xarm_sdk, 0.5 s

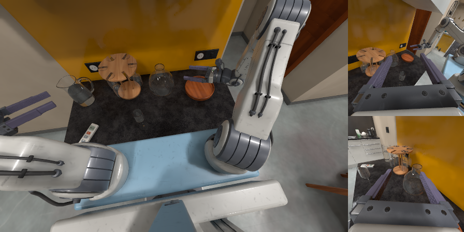R 732 -174 1091, 49 84 -21, 85 -52 -6, 80. L 492 324 1294, 60 -79 -16, -72 -61 32, 80. Camera 222 -10 1611, 45 -7 -89, -16 -99 0
right.set_servo_cartesian([732.4, -174.0, 1090.9, -163.3, -77.3, 42.6])
right.set_gripper_position(850)
left.set_servo_cartesian([492.2, 324.3, 1293.5, 116.6, -69.1, 12.1])
left.set_gripper_position(850)

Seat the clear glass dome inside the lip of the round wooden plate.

right.set_servo_cartesian([833.4, -102.2, 1019.4, -169.5, -66.7, 41.6])
left.set_servo_cartesian([492.0, 324.2, 1293.7, 116.5, -69.2, 12.2])
